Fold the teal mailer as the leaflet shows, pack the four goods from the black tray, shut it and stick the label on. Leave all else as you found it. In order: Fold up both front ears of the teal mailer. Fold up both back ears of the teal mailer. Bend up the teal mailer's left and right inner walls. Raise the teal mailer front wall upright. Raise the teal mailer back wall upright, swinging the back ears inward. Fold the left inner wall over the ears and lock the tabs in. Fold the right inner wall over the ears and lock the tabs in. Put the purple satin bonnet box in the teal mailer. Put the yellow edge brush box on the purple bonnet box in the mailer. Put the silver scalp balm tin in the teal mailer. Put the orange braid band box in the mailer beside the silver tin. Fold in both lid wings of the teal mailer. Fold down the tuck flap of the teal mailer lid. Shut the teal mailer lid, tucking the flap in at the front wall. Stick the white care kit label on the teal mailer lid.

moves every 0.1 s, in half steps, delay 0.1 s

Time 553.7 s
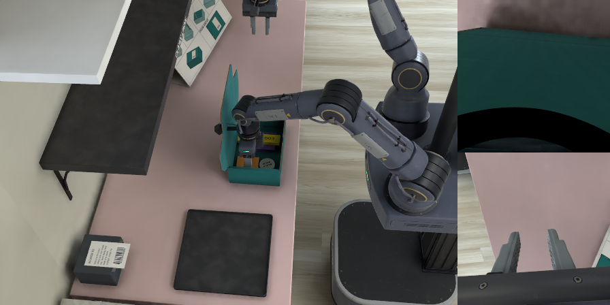C551 R506803616499600499401499513035e583739598 L493844513500600500514500599064e551747479

L509414487500518500500
L509420475501536498500
L508424459501548498497
R501496494 L507436447501552498497
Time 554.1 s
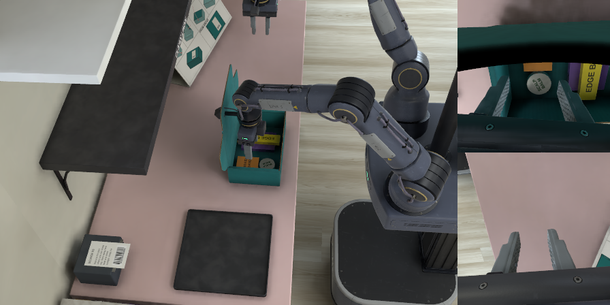C551 R506803616499600499401499513035e583739598 L495827509500600500530500595060e557740473

R498492470 L508446437501556498500
R492488442 L507452427501556498497
R487482417 L505452426500556500500
R486480407501500498500 L500448430500556500497
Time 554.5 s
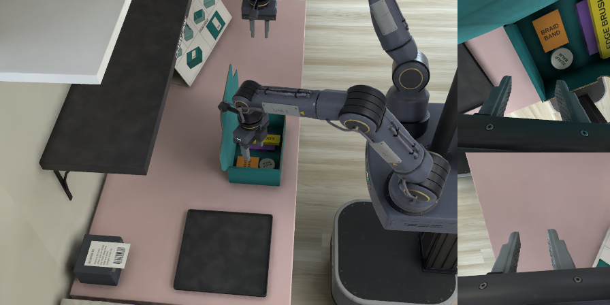C551 R504802608499600499401499513035e583738597 L496816496502600500564499576055e562736462

R485480404 L492440442501556498500
R483482403499500497500 L482434452501556498497
R479482401499500497500 L469432468501556498500
R475482406499500497500 L456440484500556500497
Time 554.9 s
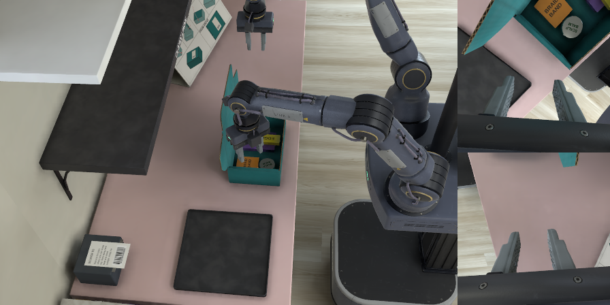C551 R501798588500600500401500513035e580737591 L493803485502600501589498545049e564735454

R458486417499500497500 L437460499500556500500
R443494432 L427480507501556498497
R431500450499500497500 L423496514501556498500
R436502471 L432502514500552500497
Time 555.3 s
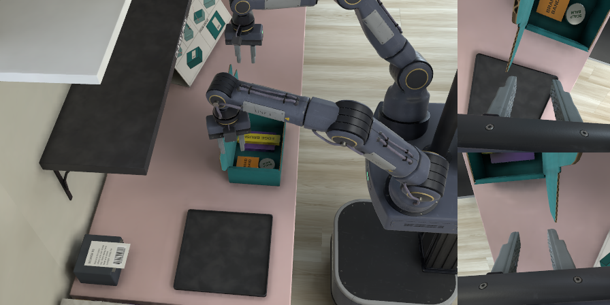C551 R491796572502600499401502513035e570741582 L480796485504600500600496506043e554742458

R463502489501500498500 L461502509500532500500
L488500505499514502497
hold
L504498500499500502497
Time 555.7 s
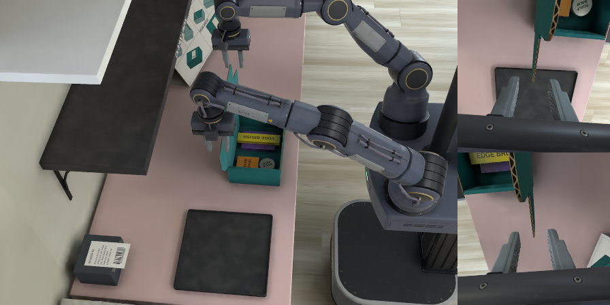C551 R484796569504600500401504513035e560749576 L472796486503600499599496486037e544752464

hold
hold
R502500501 L502500501
hold
R502500501
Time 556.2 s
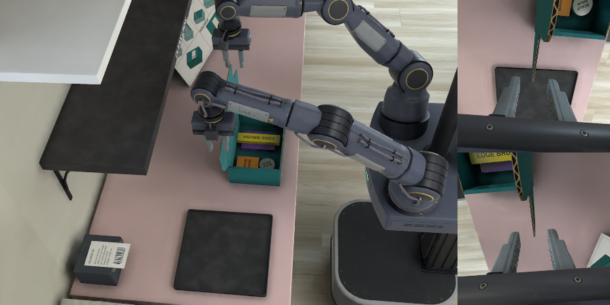C551 R484796570503600500401503513035e560749576 L472797486503600499599497486034e545752464

hold
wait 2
R504534500 L506534501
R506566501 L508568502501500498500
R506570501 L506572501
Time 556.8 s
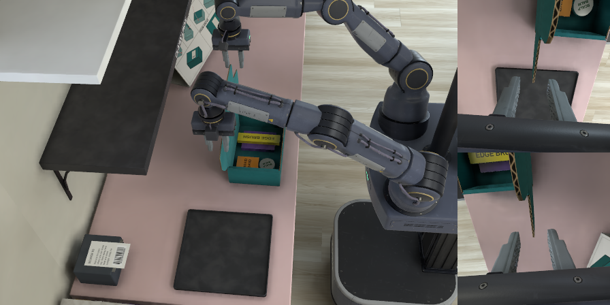C551 R484799570503600500401503513035e560749577 L473799487503600499599497486034e545752464

R504548500500500500500 L504550502
R504524502 L504524500
hold
R503500499 L503498499
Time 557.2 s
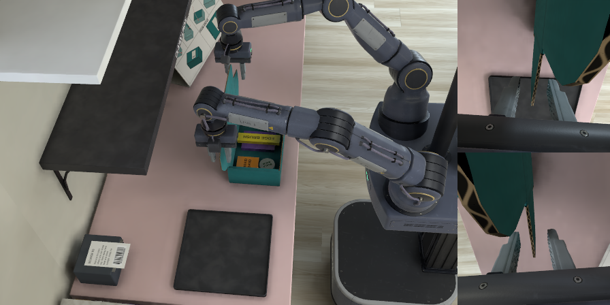C551 R485810570504600500401504513035e561749579 L473810487504600499599496486034e545752461

R503498499500500500466 L502498501500500500466
hold
hold
hold
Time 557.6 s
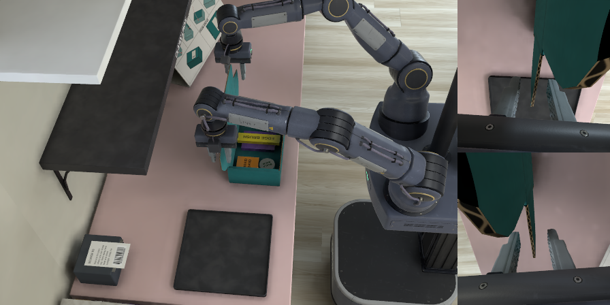C551 R485810570504600500401504513029e561749579 L473810487504600499599496486026e545752461

hold
hold
hold
hold
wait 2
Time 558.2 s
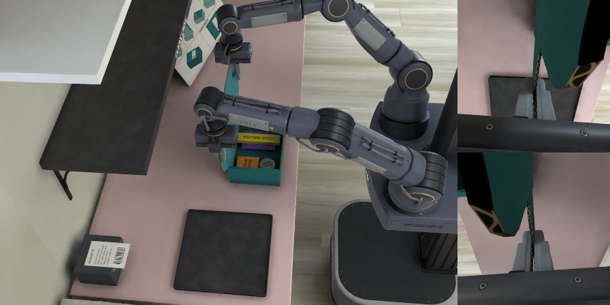C551 R485810570504600500401504513002e561749579 L473810487504600499599496486002e545752461

R504496497 L504496497
hold
hold
hold
R507498499500512500500 L509498500500488500500
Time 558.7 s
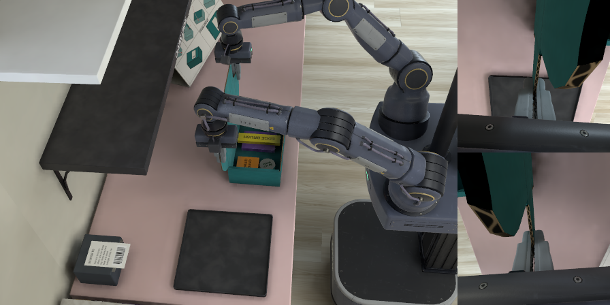C551 R485810570504600500401504513002e561749579 L473810487504600499599496486002e545751461

R514498498500524500500 L516498499500474500500
R521496495500538500500 L522496500498462499500
R525496491502548501500 L527496500498452499500
R527496487503556499500 L529496504497444501500
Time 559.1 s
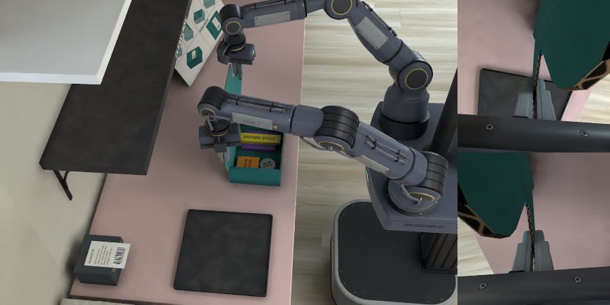C551 R487810569504600500406504533002e563747579 L476810487504600499600496506002e547749460

R526498484503558499500 L530498507497442501500
R525498482503558499500 L528498510498442499500
R524498481503556499500 L528498512498444499500
R520498479503558499500 L526496516498442499500
